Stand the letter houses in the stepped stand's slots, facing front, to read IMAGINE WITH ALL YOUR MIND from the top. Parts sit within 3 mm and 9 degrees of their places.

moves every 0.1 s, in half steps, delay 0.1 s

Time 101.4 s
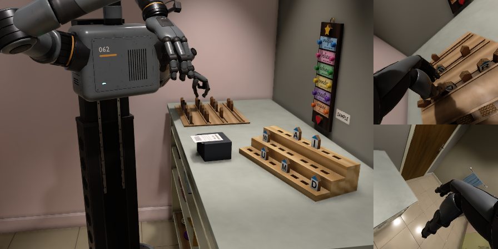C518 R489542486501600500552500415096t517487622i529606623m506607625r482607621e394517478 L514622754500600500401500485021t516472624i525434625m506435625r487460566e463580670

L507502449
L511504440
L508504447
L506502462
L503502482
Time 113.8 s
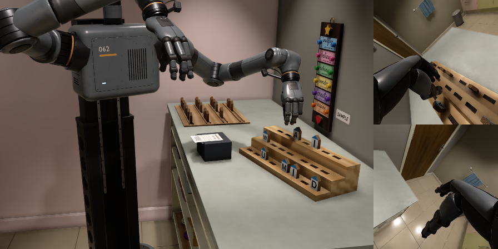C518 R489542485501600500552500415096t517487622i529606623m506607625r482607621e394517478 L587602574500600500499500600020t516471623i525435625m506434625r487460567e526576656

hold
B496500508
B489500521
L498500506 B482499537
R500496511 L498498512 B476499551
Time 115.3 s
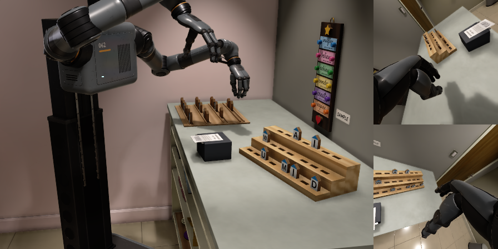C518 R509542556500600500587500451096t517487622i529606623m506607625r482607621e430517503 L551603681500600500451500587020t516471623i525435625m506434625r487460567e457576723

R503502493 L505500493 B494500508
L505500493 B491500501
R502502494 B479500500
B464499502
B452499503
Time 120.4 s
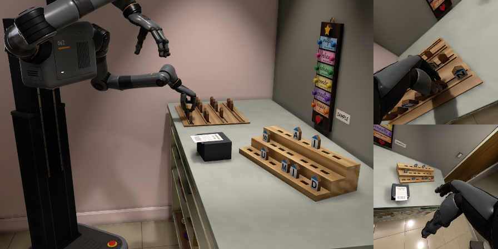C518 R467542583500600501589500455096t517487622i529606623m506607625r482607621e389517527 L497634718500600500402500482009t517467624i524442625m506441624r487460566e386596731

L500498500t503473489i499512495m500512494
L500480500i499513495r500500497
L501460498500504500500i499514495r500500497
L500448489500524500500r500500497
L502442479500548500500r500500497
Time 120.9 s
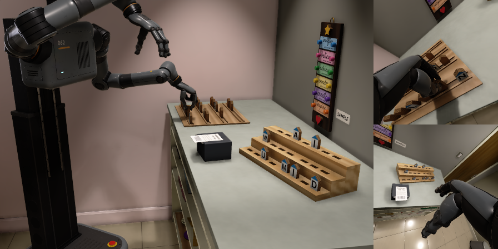C518 R467542583500600501589500455096t517487622i529606623m506607625r482607621e389517527 L498627717500600500401500489007t516465623i524442625m506441624r487460562e387594734

L502438467500568500500
L504436457500578500500r500499497
L507436445500582500500
L508434435500584500500
L509432422500582500500r500499498
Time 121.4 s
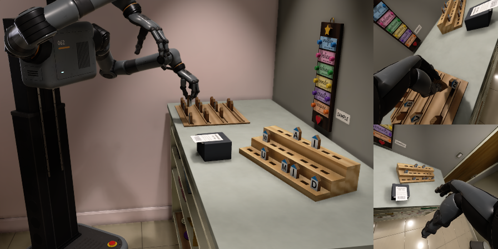C518 R467542583500600500589500455096t517487622i529606623m506607625r482607621e389517527 L499608702500600500421500562007t516465623i524442625m506441624r487459558e397581747

L510434414500578500500e592470506
L509442417500566500500
L508454426499550502500
L507470443499534502500
L504482461498520499500
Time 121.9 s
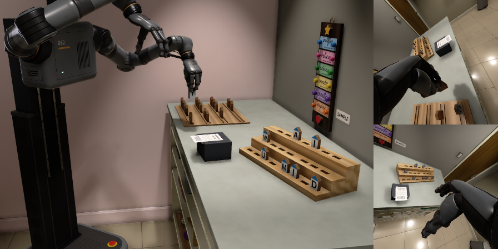C518 R467542583500600500589500455096t517487622i529606623m506607625r482607621e389517527 L501596684500600501457499590007t516465623i524442625m506442624r487458556e418574747

L502492479498510499500
hold
hold
hold
Lt505475490i499514494r500499500
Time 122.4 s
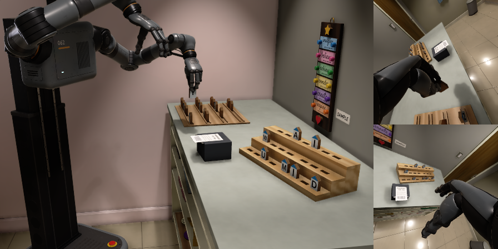C518 R467542583500600500589500455096t517487622i529606623m506607625r482607621e389517527 L502595682500600500462500592007t516465623i524442625m506442624r487458556e421573746

B508500500
B521500500
B536500499
B547500499
B555500499
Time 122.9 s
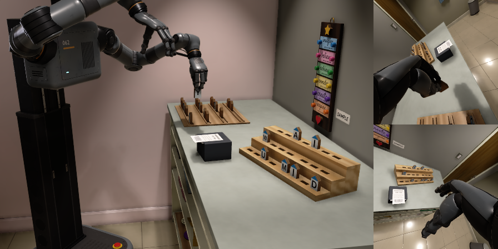C518 R478542578501600500589499455096t517487622i529606623m506607625r482607621e401517521 L513595676501600500461500592007t516465623i524442625m506442624r486457556e433573740

B558500499
B558500499
B552500499
B543500499
B531500499
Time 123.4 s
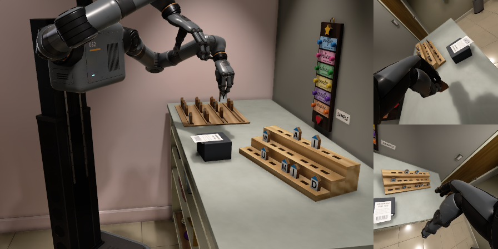C518 R505543563500600501589500454096t517487622i529606623m506607625r482607621e426517508 L540596662500600500462500592007t516465623i524442625m506442624r486457556e459573726

B517500500
B507500494
Lt506475490 B508500479
B516499460
R504502491 L505502491 B523499445
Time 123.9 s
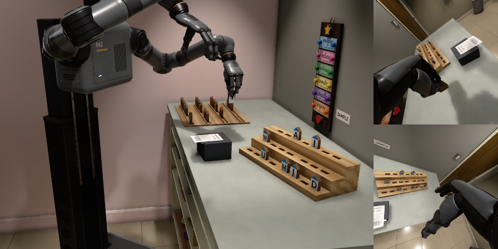C518 R505541553501600500585499447096t517487622i529606623m506607625r482607621e426517502 L549595647501600499469501595007t517465623i524442625m506442624r486457556e471573719

B526498441
B524499447
L496498500 B518499461
R489494511 B509500482
R492494514 L493496512
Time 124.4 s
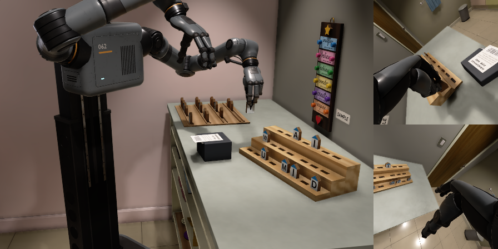C518 R503542529500600501576500435096t517487622i529606623m506607625r482607621e414517493 L560596617500600501484499599007t517465623i524442625m506442624r486457556e495573699

L498498512
hold
R503502497
hold
hold
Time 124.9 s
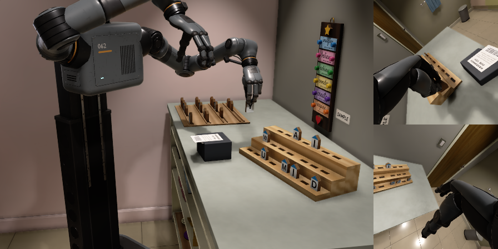C518 R503542531500600500577500436096t517487622i529606623m506607625r482607621e415517494 L559596620500600500483500599007t517465623i524442625m506442624r486457556e494573700

hold
L499500502
hold
Li499515494m500509496
L498506493500510500500
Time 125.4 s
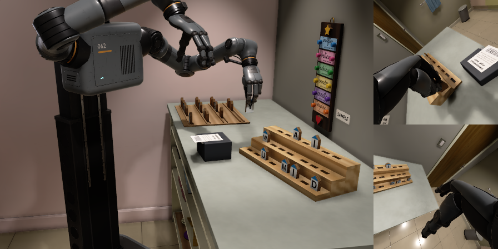C518 R503542531500600500577500436096t517487622i529606623m506607625r482607621e415517494 L559596619500600500483500599007t517465623i524442625m506442624r486457556e494573700

L498514489500524500500
L496526481500542500500
L495536474500556500500
L496544466504568500500
L494548461508576501500
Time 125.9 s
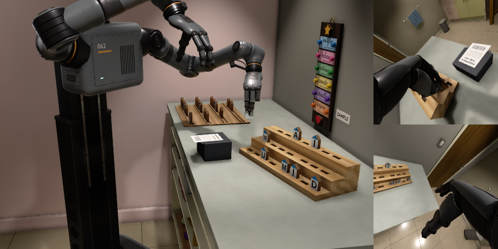C518 R503542532500600500577500436096t517487622i529606623m506607625r482607621e415517494 L558604614500600501525499597007t517465623i524442625m506442624r486457556e503573693

L493550458509580499500
L493550458510582497500
L493546463510576495500
L493540467508566495500
L493532474507550494500
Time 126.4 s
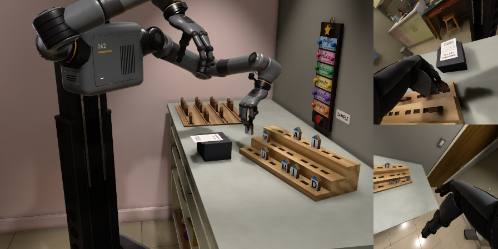C518 R503542531500600500577500436096t517487622i529606623m506607625r482607621e415517494 L556617603506599509584490553007t517465623i524442625m506442624r486457556e516573675

L494522483504536495500e520488471
L497512492503522497500e515482489
L499504497
L499502497500502500500
hold
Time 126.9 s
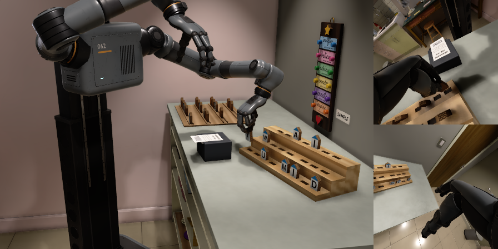C518 R503542531500600500577500436096t517487622i529606623m506607625r482607621e415517494 L556620601509599509591488541007t517465623i524442625m506442624r486457556e519571670

hold
hold
hold
L502526501510504491500
L503550499520506482500
L497550492523506479500
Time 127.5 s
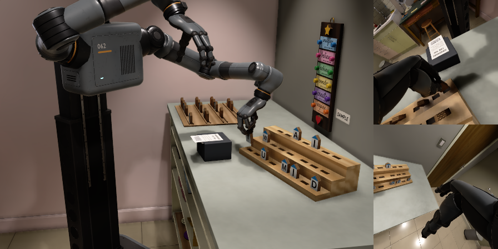C518 R503542532500600500577500436096t517487622i529606623m506607625r482607621e415517494 L556625601516597516590479537007t517465623i524442625m506442624r486457556e520572669

L492534488521504480500
L490520487514502486500
L492510488
L495508492497500501500
L498506495492498505500
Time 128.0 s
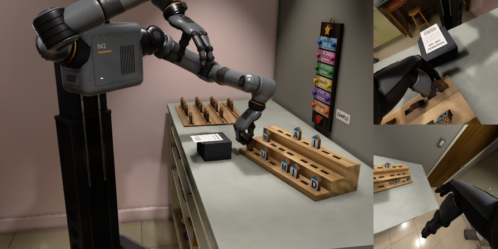C518 R503542531500600500577500436096t517487622i529606623m506607625r482607621e415517494 L555631599525593525589467533007t517465623i524442625m506442624r486457556e520573665

L505504504482498512500
L509502514476498518500
L514506518472498521500
L514510518475498520500
L509506510484500513500
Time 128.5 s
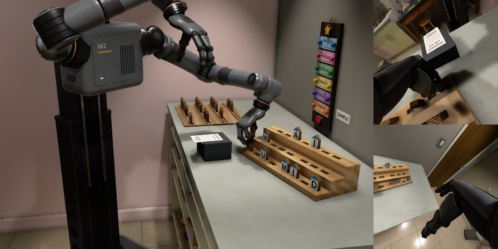C518 R503542531500600500577500436096t517487622i529606623m506607625r482607621e415517494 L557632601510599506591489540007t517465623i524442625m506442624r486457556e518574669

L503502503
hold
hold
L500500500t503481493i499511496m500507497
L500500500502500501500t501493498i500504499m500502499
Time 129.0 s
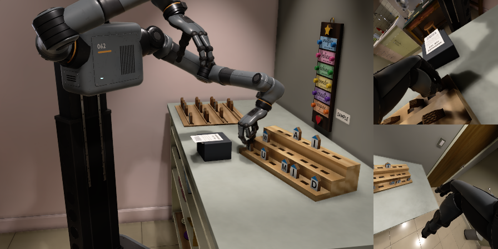C518 R503542531500600500577500436096t517487622i529606623m506607625r482607621e415517494 L557632601508600503592492539007t517465623i524442625m506442624r486457556e518575669

Lt500501500i500499500m500499500
L498500499t500501500i500499500m500499500
L498498499t500502500i500498500m500498500
L498494499t500502500i500498500m500498500
L500486500499500502500t500504500i500496500m500496500
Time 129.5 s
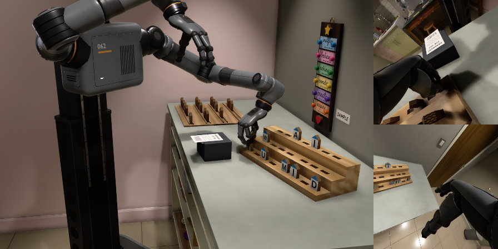C518 R503542531500600500577500436096t517487622i529606623m506607625r482607621e415517494 L557632601507600504592492539013t517468624i525439625m506440625r486457556e518574669

L500474500499500504500
L502460501495500509500t500502500r500501505
L499452508493496512500i500498500m500498500r500503506
L490456537495474509500t500501500m500498500r500502507
L479466569497450503500r500501505
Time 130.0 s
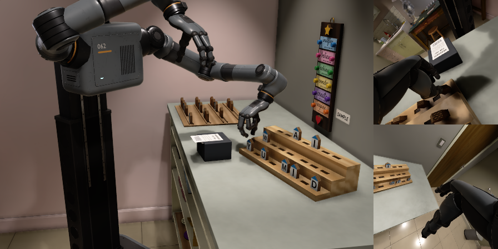C518 R503542531500600501577500436096t517487622i529606623m506607625r482607621e415517494 L556622604501600500589499547020t517471624i525435625m506436625r487460562e517572674

R499498504 L472478594499436502500r500500504
L468486605499432502500
L466494603499432502500r500500502e396486612
L465498600500430500500e378504594
L465502607500428500500e364506580
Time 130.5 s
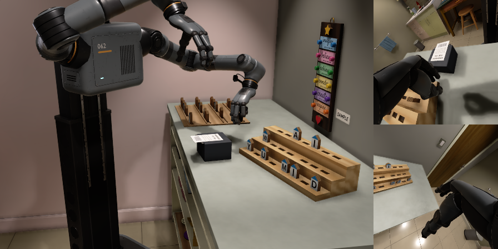C518 R503542532500600500577500436096t517487622i529606623m506607625r482607621e415517494 L548618630500600499545500590021t516472624i525435625m506435625r487460567e492568705

L464502615501426503500
L464504621501422503500
L464504621502422501500
L464504619500422500500e348504510
L464504619500422500500e349538473
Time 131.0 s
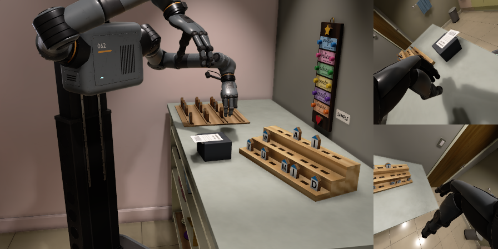C518 R503542532500600500577500436096t517487622i529606623m506607625r482607621e415517494 L538619662500600499475501597021t516472624i525435625m506435625r487460567e452568716

L462506618502422501500e362572435
L463508617502424501500e384574418
L464510615502424501500e407558419
L463510617501422503500e427542422
L463508617499422502500e446534430
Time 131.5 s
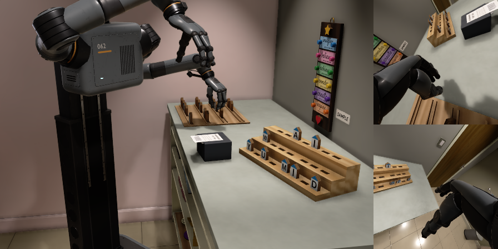C518 R503542531500600500577500436096t517487622i529606623m506607625r482607621e415517494 L528620694500600500416500555021t516472624i525435625m506435625r487460567e422583697

L464510615499422502500e460528437
L467512607502428501500e474522451
L472510594502436501500
L478508573500450500500
L486508552500464500500
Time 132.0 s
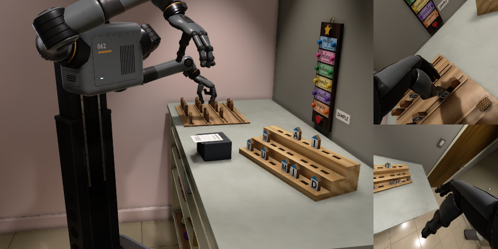C518 R503542531500600500577500436096t517487622i529606623m506607625r482607621e415517494 L519621721500600500400500496021t516472624i525435625m506435625r487460567e415588685

L492506531500478500500
L497504514500490500500
hold
hold
hold
hold
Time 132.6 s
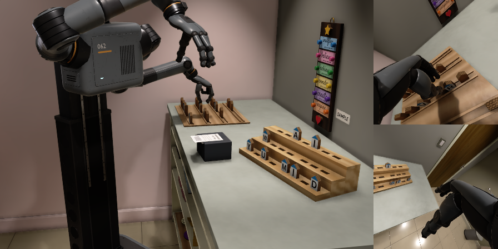C518 R503542531500600500577500436096t517487622i529606623m506607625r482607621e415517494 L518622725500600500401500485021t516472624i525435625m506435625r487460567e415589684

L504518489501502503500
L508536480501504503500
L507544477500506500500
L505542483t500497500i500505499m500503500
L502532490t500495500i499507499m500505500
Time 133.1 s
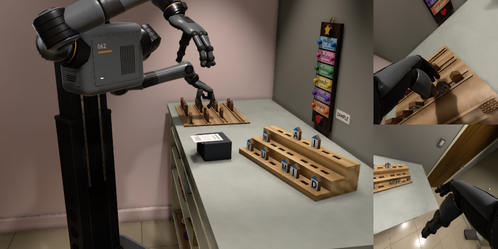C518 R503542531500600500577500436096t517487622i529606623m506607625r482607621e415517494 L519631721500600500401500488020t516472624i525436625m506435625r487460567e416591681

L501522496m500505500
Lt500495500i500505500m500505500
Lt501500500i500504500m500505500
Lt500501500i500499500m500505500
Lt501494498i500502499m500502499
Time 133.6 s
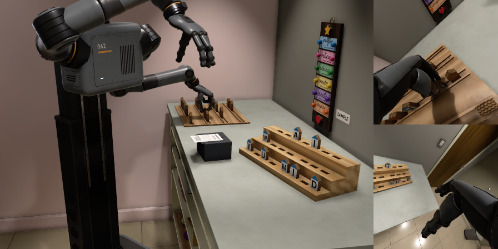C518 R503542531500600500577500436096t517487622i529606623m506607625r482607621e415517494 L519633720500600500401500488011t517469624i524442625m506442625r487460567e416592680

Lt501483495i500506498m500505497r500500498
L500498500t503474491i499511496m500508495r500500497
L500482500t503474490i499513495m500511494
L500462500i499514494r500500497
L504440495m500512494r500500497
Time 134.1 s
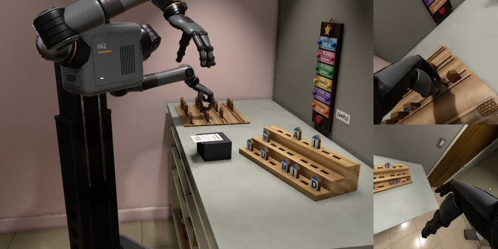C518 R503542531500600500577500436096t517487622i529606623m506607625r482607621e415517494 L519630720500600500401500488007t517465623i524442624m506442624r487460564e416591681

L509424488500498500500
L517412479500496500500i499514495r500500497
L527408470500496500500
L538412457500496500500
L544418448500496500500r500499497
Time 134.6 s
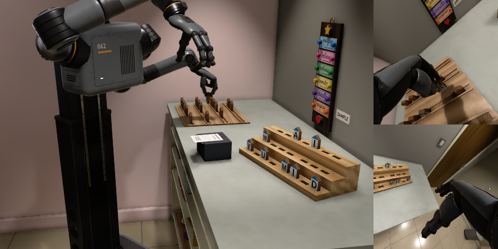C518 R503542531500600500577500436096t517487622i529606623m506607625r482607621e415517494 L525607714500600500401500485007t517465623i524442625m506442624r487460560e420589689

L549428442500494500500
L551434434
L554442429498496499500e582506532
L555450425498496499500r500499499e600522513
L555456420500494500500e610526500
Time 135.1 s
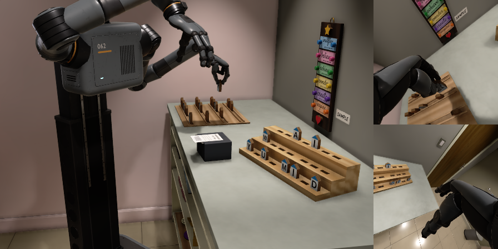C518 R503542532501600500577500436096t517487622i529606623m506607625r482607621e415517494 L539590696500600500402500481007t517465623i524442625m506442624r487458557e440591698

L553460418500494500500
L553466413500496500500
L550472410500496500500
L546476409500496500500
L543480405498496499500
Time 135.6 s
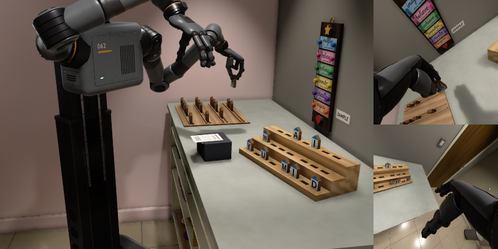C518 R503542531501600500577500436096t517487622i529606623m506607625r482607621e415517494 L553581672499600501403500476007t517465623i524442625m506442624r486458556e468590699

L541486405498496499500
L538490401498496499500
L533494399500496500500
L529498398500496500500
L527504397498494499500e575480463
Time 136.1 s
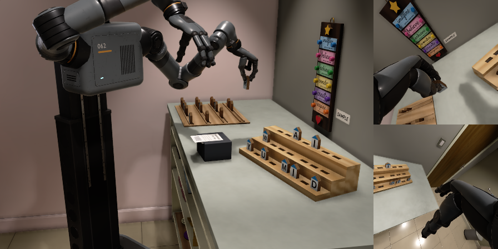C518 R503542531500600500577500436096t517487622i529606623m506607625r482607621e415517494 L563579646499600501404500472007t517465623i524442625m506442624r486458556e491586692

L525508398498494499500
L521512397498496499500
L517516395498496499500e559484448
L513522396498496499500e554478450
L510528399500496500500e548480448
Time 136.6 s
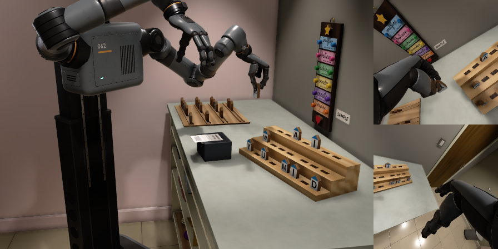C518 R503542531500600500577500436096t517487622i529606623m506607625r482607621e415517494 L569583618500600501406500467007t517465623i524442625m506442624r486458556e508580679

L509534400497496501500e539492438
L509538400497496501500
L506544402498496499500
L505550403498496499500
L505556410498496499500
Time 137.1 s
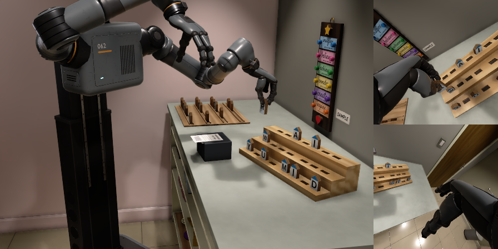C518 R503542531500600500577500436096t517487622i529606623m506607625r482607621e415517494 L571594591500600501407500463007t517465623i524442625m506442624r486458556e516580660

L505562416498496499500
L506572423498496495500
L506576429500496489500
L505574444499496485500
L505566459499498485500e490510475
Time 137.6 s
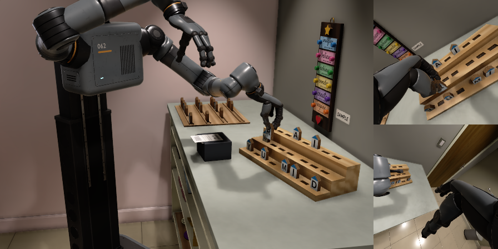C518 R503542531500600500577500436096t517487622i529606623m506607625r482607621e415517494 L573612572506600501409506459007t517465623i524442625m506442624r486458556e515584644

L504554474500498489500i499515494m500511495r500499500e493506484
L504538484498498493500
L501522492498500495500
hold
L500502500
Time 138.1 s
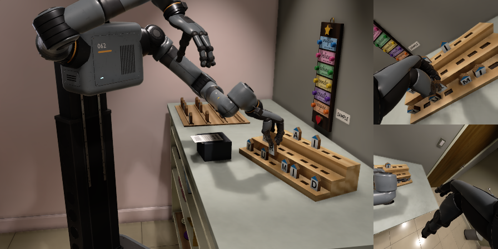C518 R503542531500600500577500436096t517487622i529606623m506607625r482607621e415517494 L574622567513599501410512458007t516465623i524442625m506442624r486457556e514585641

hold
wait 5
L501500503
hold
hold
hold
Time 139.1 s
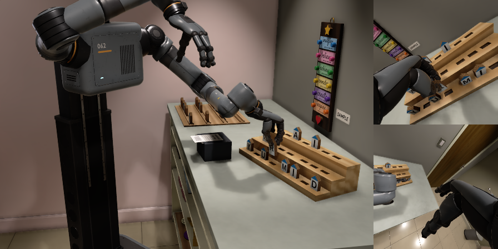C518 R503542531500600500577500436096t517487622i529606623m506607625r482607621e415517494 L574622568513599501410512458007t516465623i524442625m506442624r486457556e514585642

L498518495503498486500
L495536492504498474500
L488538493503498469500
L484530496501498470500
L483520500501498481500
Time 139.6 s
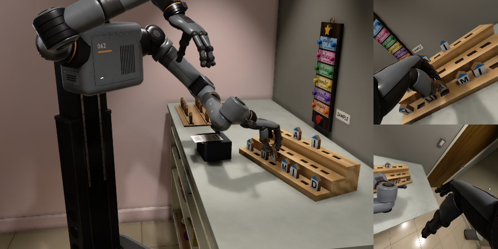C518 R503542531500600500577500436096t517487622i529606623m506607625r482607621e415517494 L573629566533594503415531457007t516465623i524442625m506442624r486457556e511589641

L485512505
L490508505501500503500
L495506502501502509500
L506504500503502520500t503477491i499516493
L517506500503502531500
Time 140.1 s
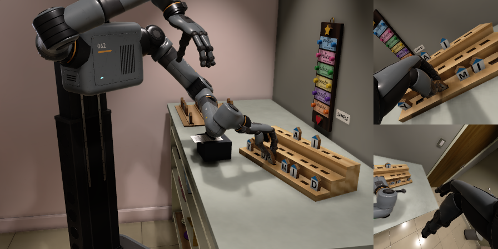C518 R503542531501600500577500436096t517487622i529606623m506607625r482607621e415517494 L571630567529596504414528458007t516465623i524442625m506442625r486457556e510589641

L522508500502502533500
L520508499502502527500
L511502498501500515500
hold
L500498500500500500500
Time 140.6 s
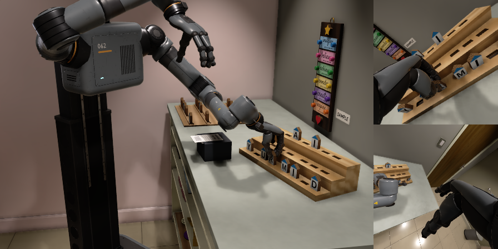C518 R503542531500600500577500436096t517487622i529606623m506607625r482607621e415517494 L574632566510599505410511459007t516466623i524443624m506442625r486457556e512587638

hold
Lt502482494i499511496m500508496
Lt501494499i500504499m500503499
Lt500501500i500499500m500499500
Lt500501500i500499500
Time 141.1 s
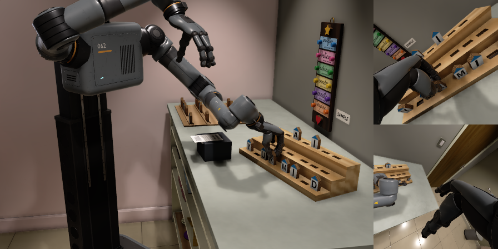C518 R503542531500600500577500436096t517487622i529606623m506607625r482607621e415517494 L574632566510599506410512459009t516467624i524442625m506442625r486457556e512587638

Lt500501500i500498500m500498500
Lt500502500i500498500m500498500
Lt500504500i500496500m500496500
hold
Lt500501500i500497500m500497500r500502504
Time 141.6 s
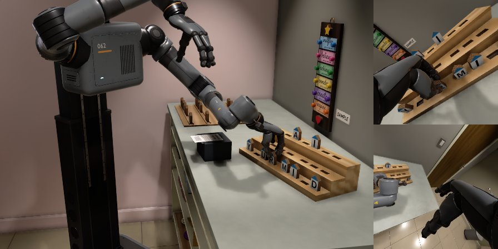C518 R503542531500600500577500436096t517487622i529606623m506607625r482607621e415517494 L574632567510599506410512459017t516471624i525438625m506437625r486457556e512587638

Lt501500500r500501505
Lr500501505
Lr500501506
hold
L498496499r500501504
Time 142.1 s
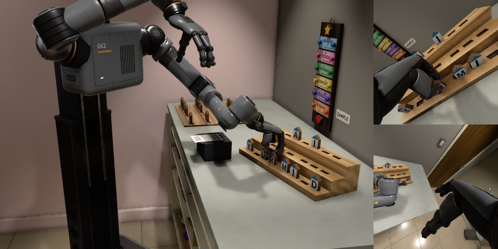C518 R503542531500600500577500436096t517487622i529606623m506607625r482607621e415517494 L574632567510599506410512459019t517471624i525436625m506436625r487459564e512587638

L498494499
L498486499499500502500e507492503
L500474500499500504500r500500501
L501460503493500512500
L505450508490500520500t500501500i500498500m500498500
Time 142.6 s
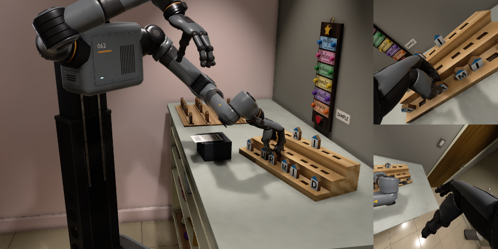C518 R503542531500600500577500436096t517487622i529606623m506607625r482607621e415517494 L574625566504600502409505459019t517471624i525436625m506436625r487460567e514585639

L509448531494502515500
L512452556m500499500
L514464585500504500500
L516476601500504500500e500494594
L517484610500504500500
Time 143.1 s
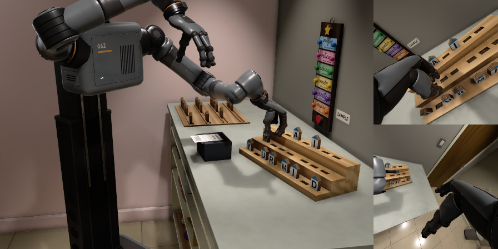C518 R503542531500600501577500436096t517487622i529606623m506607625r482607621e415517494 L577616583500600500408500461021t517472624i525434625m506434625r487459567e515584654

L515488609500504500500
L512492608502504501500
L509492609502504501500
L505494607500504500500
L505496609500504500500e460474592
